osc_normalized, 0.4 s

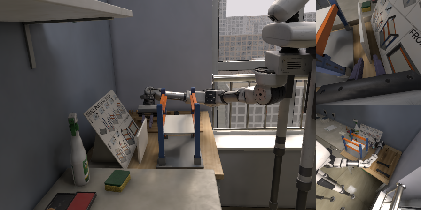R 825 -85 82, 0 81 -59, 100 1 1, 28. Base. Camera 596 1189 579, 12 -95 -28, -99 -11 -5

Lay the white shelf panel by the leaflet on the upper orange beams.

[-0.006, 0.163, -0.123, 0.000, 0.000, 0.000, 0.49, 0.000, 0.000, 0.000]
